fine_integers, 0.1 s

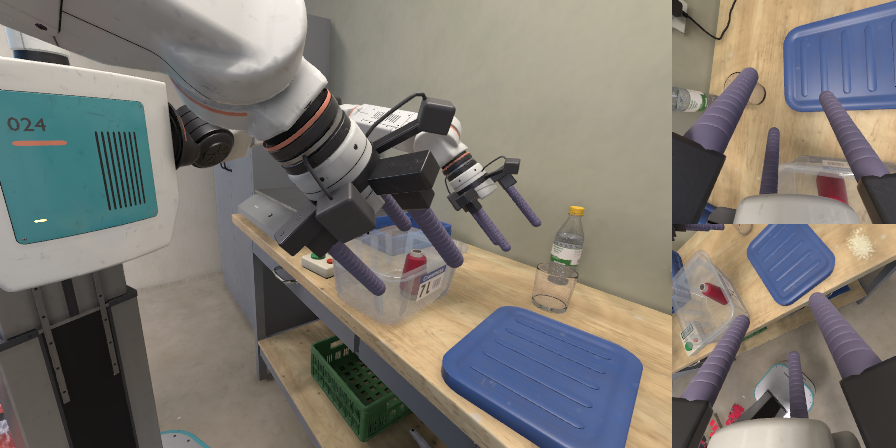R 598 94 254, 34 61 -71, 94 -24 24, 80. L 686 474 186, 68 2 -74, -14 -98 -15, 82. Camera 689 -212 379, -49 82 -29, 86 52 3
59754,9436,25405,-20384,-17476,-10238,8000,68563,47378,18577,-28290,2883,-11004,8209

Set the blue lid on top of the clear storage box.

62635,12159,22269,-20466,-18557,-11378,8000,73019,47350,16968,-28724,3646,-11653,8209
